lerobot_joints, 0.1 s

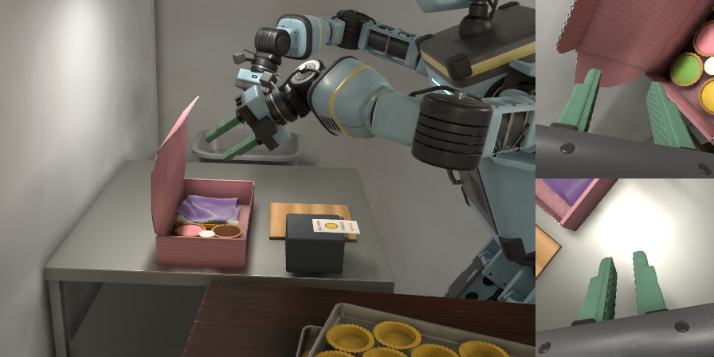R joints 129 41 -103 94 101 -60 -3, 594 -160 184, 28 34 -89, 80 -60 2, 17. L joints 125 55 -96 115 47 -64 -1, 618 249 241, 81 -4 -58, -56 -31 -77, 44. Torso joints 432. Base. Camera 509 1333 580, 2 -94 -35, -100 -3 3
{"right_j1.pos": 129.3, "right_j2.pos": 41.4, "right_j3.pos": -103.2, "right_j4.pos": 93.5, "right_j5.pos": 101.5, "right_j6.pos": -60.1, "right_j7.pos": -2.8, "right_grip.pos": 16, "left_j1.pos": 124.7, "left_j2.pos": 54.8, "left_j3.pos": -95.6, "left_j4.pos": 114.9, "left_j5.pos": 47.5, "left_j6.pos": -64.1, "left_j7.pos": -1.1, "left_grip.pos": 40, "t1.pos": 432.4, "forward.pos": 0.0, "left.pos": 0.0, "turn_left.pos": 0.0}

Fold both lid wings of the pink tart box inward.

{"right_j1.pos": 128.9, "right_j2.pos": 39.5, "right_j3.pos": -102.7, "right_j4.pos": 90.9, "right_j5.pos": 101.3, "right_j6.pos": -60.0, "right_j7.pos": -3.0, "right_grip.pos": 16, "left_j1.pos": 125.1, "left_j2.pos": 56.5, "left_j3.pos": -94.6, "left_j4.pos": 112.1, "left_j5.pos": 54.9, "left_j6.pos": -62.6, "left_j7.pos": -4.5, "left_grip.pos": 40, "t1.pos": 432.4, "forward.pos": 0.1, "left.pos": -0.2, "turn_left.pos": 0.0}
